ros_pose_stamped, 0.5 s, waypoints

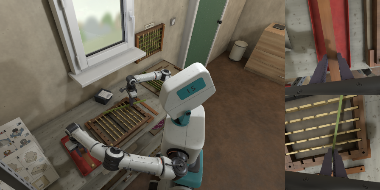R 459 -302 97, 1 0 -100, 65 -76 1, 5. L 620 208 111, 0 0 -100, -50 -87 0, 29. Base. Camera 136 623 1147, 17 -70 -69, -96 -26 2
right_pose: {position: {x: 0.4595, y: -0.3023, z: 0.0971}, orientation: {x: 0.939, y: 0.344, z: 0.007, w: 0.001}}
right_gripper: {position: 0.0053}
left_pose: {position: {x: 0.6203, y: 0.2082, z: 0.1108}, orientation: {x: -0.966, y: 0.257, z: 0.000, w: 0.002}}
left_gripper: {position: 0.0291}
base: {forward: 0.0000, left: 0.0000, turn_left: 0.000}

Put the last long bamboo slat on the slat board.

right_pose: {position: {x: 0.3645, y: -0.4218, z: 0.0968}, orientation: {x: 0.996, y: 0.087, z: 0.002, w: -0.002}}
right_gripper: {position: 0.0003}
left_pose: {position: {x: 0.6204, y: 0.2083, z: 0.1114}, orientation: {x: -0.966, y: 0.257, z: -0.001, w: 0.002}}
left_gripper: {position: 0.0004}
base: {forward: -0.0002, left: 0.0001, turn_left: 0.000}
